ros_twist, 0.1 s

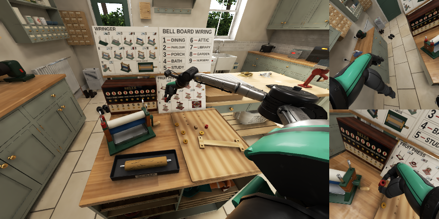R 586 -342 230, 7 31 -95, 98 -21 1, 7, tips 15 31 124, 15 60 126, 6 45 63, -10 42 56, -22 42 51. L 419 338 505, 0 0 -100, -100 0 0, 96, tips 15 12 123, 21 -106 124, 4 -106 125, -13 -107 122, -28 -104 102. Base. Head -29 35. Camera 89 -43 574, 70 -40 -59, -49 -87 1

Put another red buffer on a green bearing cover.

right_twist: {linear: {x: 0.137, y: 0.166, z: 0.099}, angular: {x: 0.06, y: -0.02, z: 0.53}}
right_gripper: {position: 0.000}
right_thumb: {thumb_x: 0.000, thumb_y: 0.000, thumb_z: 0.000}
right_index: {index_x: 0.000, index_y: 0.000, index_z: 0.000}
right_middle: {middle_x: 0.000, middle_y: 0.000, middle_z: 0.000}
right_ring: {ring_x: 0.000, ring_y: 0.000, ring_z: 0.000}
right_little: {little_x: 0.000, little_y: 0.000, little_z: 0.000}
left_twist: {linear: {x: 0.000, y: 0.000, z: 0.000}, angular: {x: 0.00, y: 0.00, z: 0.00}}
left_gripper: {position: 0.096}
left_thumb: {thumb_x: 0.000, thumb_y: 0.000, thumb_z: 0.000}
left_index: {index_x: 0.000, index_y: 0.000, index_z: 0.000}
left_middle: {middle_x: 0.000, middle_y: 0.000, middle_z: 0.000}
left_ring: {ring_x: 0.000, ring_y: 0.000, ring_z: 0.000}
left_little: {little_x: 0.000, little_y: 0.000, little_z: 0.000}
cmd_vel: {linear: {x: 0.000, y: 0.000}, angular: {z: 0.00}}
head: {pan: 0.00, tilt: 0.00}
